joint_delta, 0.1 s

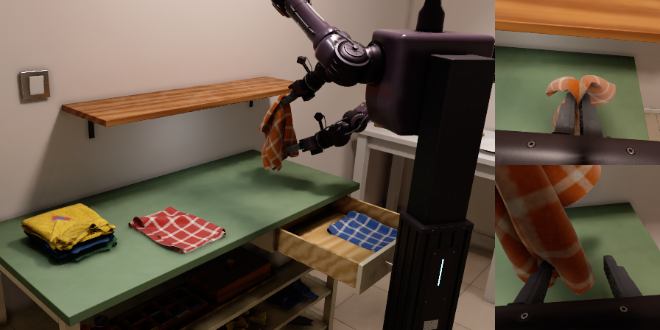R joints 83 -4 -133 83 3 -51 121, 536 181 928, 76 48 -44, 53 -85 0, 64. L joints 127 22 -133 120 -79 -24 35, 532 229 1111, 63 43 -64, 54 -84 -3, 6. Torso joints 815. Base. Camera -1186 856 1492, 91 -26 -33, -26 -97 4

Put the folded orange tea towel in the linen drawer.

R501501491514537477476500 L500500500500500500501502 B500500500
